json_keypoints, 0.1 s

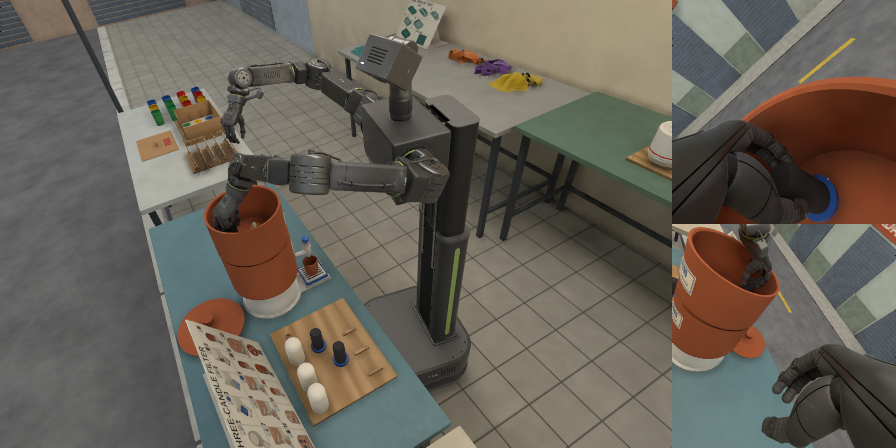R 520 -362 1185, 0 0 -100, 71 71 0, 22, tips 13 22 105, 20 57 105, 5 56 105, -8 34 56, -18 33 50. L 607 -8 1087, 0 0 -100, -93 -36 0, 33, tips 12 -17 105, 20 -62 105, 5 -62 105, -8 -34 56, -18 -33 50. Base. Camera 456 964 1858, -13 -74 -66, -96 27 -11
{"right": {"points": [520.4, -361.5, 1304.5, 505.0, -376.5, 1184.6, 534.8, -346.7, 1184.5], "thumb": [12.6, 21.8, 104.9], "index": [20.2, 56.7, 105.0], "middle": [5.1, 56.3, 105.0], "ring": [-8.2, 34.0, 55.6], "little": [-18.0, 32.5, 50.1]}, "left": {"points": [606.3, -8.0, 1207.1, 582.0, -17.6, 1087.0, 631.4, 1.2, 1087.1], "thumb": [12.3, -16.6, 104.6], "index": [19.7, -62.1, 105.2], "middle": [5.1, -62.0, 105.3], "ring": [-8.0, -34.1, 55.6], "little": [-18.0, -32.7, 50.1]}, "base": [0.0, 0.0, 0.000]}

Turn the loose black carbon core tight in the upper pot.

{"right": {"points": [520.5, -359.8, 1305.0, 505.0, -375.0, 1185.1, 535.0, -345.0, 1184.9], "thumb": [12.6, 21.1, 104.2], "index": [20.2, 56.5, 105.0], "ring": [-8.3, 33.8, 55.2], "little": [-17.7, 32.6, 49.4]}, "left": {"points": [606.2, -6.4, 1206.3, 580.6, -2.7, 1086.3, 632.0, -10.6, 1086.3], "thumb": [12.5, -14.6, 104.4], "index": [19.7, -58.8, 105.2], "middle": [6.1, -62.0, 105.4], "ring": [-8.0, -34.2, 55.7], "little": [-17.9, -32.7, 50.3]}}
